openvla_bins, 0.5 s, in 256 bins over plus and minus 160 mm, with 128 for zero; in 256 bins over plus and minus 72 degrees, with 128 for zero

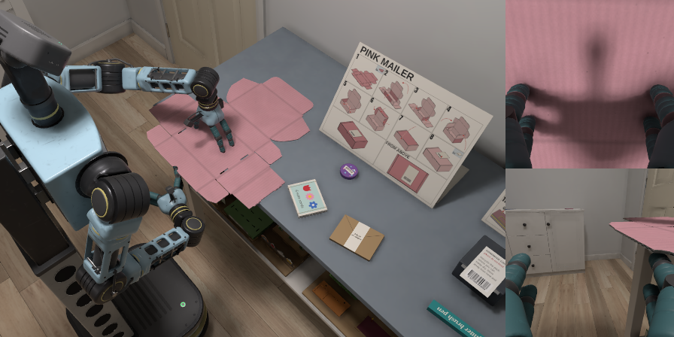R -293 34 1508, -54 -66 52, 84 -45 30, 112, tips 19 -66 131, 19 66 131, -19 66 131, -19 -66 131. L -124 -109 1550, 5 60 80, -66 -58 47, 112, tips 19 67 131, 19 -67 131, -19 -67 131, -19 67 131. Base. Camera 1981, -4 -60 -80

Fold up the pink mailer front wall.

129 114 110 122 130 126 255 128 128 128 128 128 128 128 128 128 128 128 128 128 128 128 128 128 128 235 128 127 129 128 129 128 128 129 128 128 127 128 128 128 128
